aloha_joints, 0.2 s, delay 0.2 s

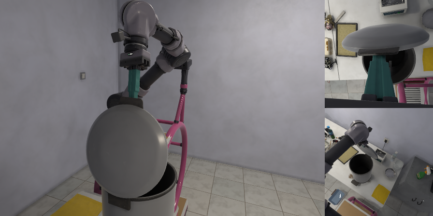R joints 90 -49 79 89 28 97 156, 718 240 598, 32 12 -94, -18 -97 -18, 0. Camera 1204 494 722, -92 -31 -25, -34 94 4
[1.575, -0.847, 1.382, 1.557, 0.485, 1.690, 2.721, 0.00]

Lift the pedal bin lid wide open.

[1.799, -0.859, 1.491, 1.358, 0.500, 1.777, 2.744, 0.00]
